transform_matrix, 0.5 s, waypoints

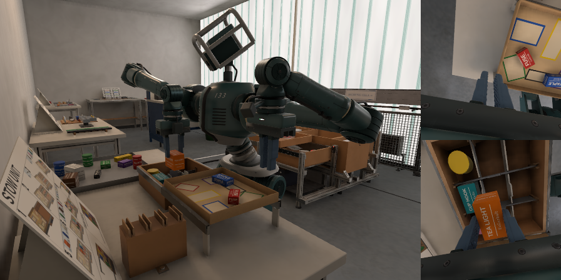R 320 42 929, -1 -1 -100, -100 9 1, 41. L 303 447 985, 0 0 -100, -10 -100 0, 12. Base. Camera 769 824 1169, -60 -77 -21, -79 62 -1
right matrix: -0.086 -0.996 -0.009 0.320 -0.996 0.086 -0.008 0.042 0.008 0.009 -1.000 0.929; gripper: 0.041
left matrix: 0.995 -0.098 0.003 0.303 -0.098 -0.995 0.000 0.447 0.003 0.000 -1.000 0.985; gripper: 0.012
base: 0.000 0.000 0.000

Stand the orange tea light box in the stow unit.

right matrix: -0.098 -0.995 -0.010 0.305 -0.995 0.098 0.002 0.108 -0.001 0.010 -1.000 0.926; gripper: 0.035
left matrix: 0.995 -0.099 0.004 0.303 -0.099 -0.995 -0.002 0.447 0.004 0.001 -1.000 0.985
